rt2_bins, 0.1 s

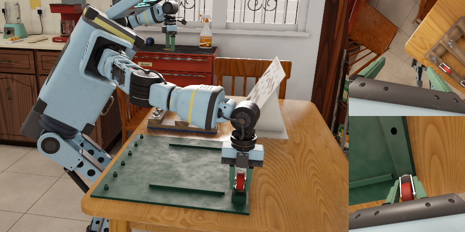R 385 -777 809, 0 0 -100, 92 -40 0, 33. L 449 377 1020, 0 0 -100, 0 -100 0, 110. Base. Camera -22 -1631 1338, 23 92 -33, 97 -24 2

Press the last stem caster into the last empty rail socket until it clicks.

0 128 128 128 128 128 128 211 128 128 128 128 128 128 0 128 128 128
